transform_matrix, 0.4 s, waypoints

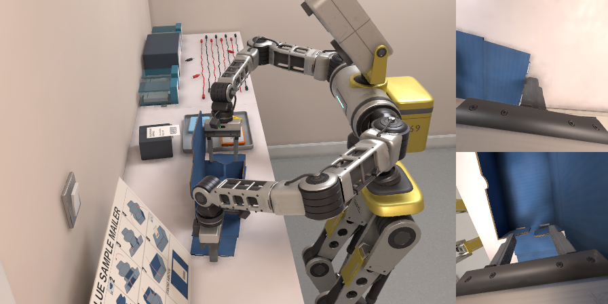R 446 -92 961, 4 24 -97, 100 -9 1, 66. L 495 281 892, -1 0 -100, 14 99 0, 0. Base. Camera 485 1296 1823, -3 -85 -52, -100 6 -4
right matrix: 0.086 0.996 0.035 0.446 0.967 -0.092 0.237 -0.092 0.239 0.014 -0.971 0.961; gripper: 0.066
left matrix: -0.989 0.145 -0.006 0.495 0.145 0.989 -0.002 0.281 0.005 -0.003 -1.000 0.892; gripper: 0.000
base: 0.000 0.000 0.000

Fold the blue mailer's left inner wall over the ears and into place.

right matrix: 0.090 0.996 0.012 0.445 0.971 -0.090 0.222 -0.094 0.223 -0.009 -0.975 0.948
left matrix: -0.990 0.144 -0.006 0.495 0.144 0.990 -0.002 0.271 0.005 -0.003 -1.000 0.891
